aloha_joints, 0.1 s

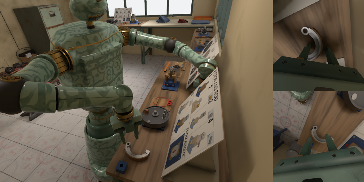R joints 116 49 -120 116 -113 80 -103, 458 -226 81, 4 2 -100, 57 82 3, 44. L joints 86 31 -85 63 -130 97 72, 619 247 16, 1 0 -100, 93 -36 1, 50. Torso joints 264. Base. Camera 755 -541 582, -51 67 -54, 82 56 -8
[1.498, 0.533, -1.491, 1.099, -2.273, 1.698, 1.261, 0.45, 2.028, 0.853, -2.087, 2.028, -1.973, 1.404, -1.797, 0.40, 0.264, 0.000, 0.000, 0.000]

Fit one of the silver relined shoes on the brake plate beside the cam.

[1.499, 0.533, -1.491, 1.099, -2.273, 1.698, 1.261, 0.45, 2.044, 0.869, -2.128, 1.990, -1.944, 1.397, -2.075, 0.40, 0.264, 0.000, 0.000, 0.000]
